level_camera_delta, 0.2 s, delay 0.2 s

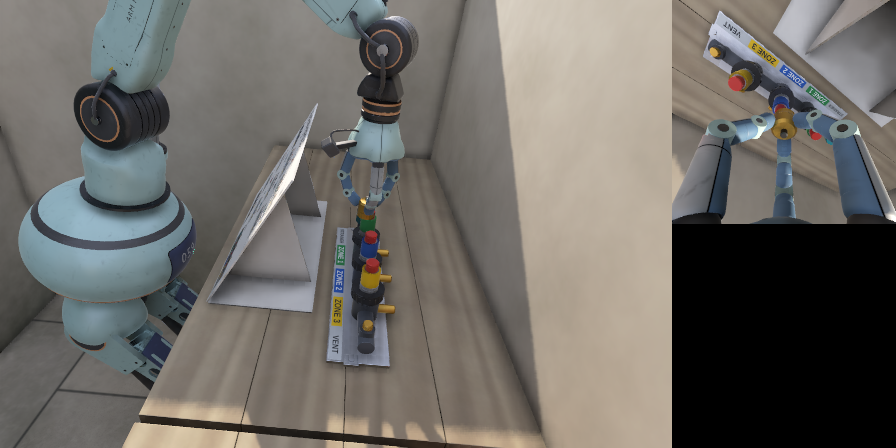R 82 327 601, 0 100 1, -7 -1 100, 24, tips 0 -20 146, 18 10 145, -17 10 145. Base. Camera 521, 4 53 85, 100 -8 0

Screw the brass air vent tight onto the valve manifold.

R505516405499457501485t500518491i480487488m520488489
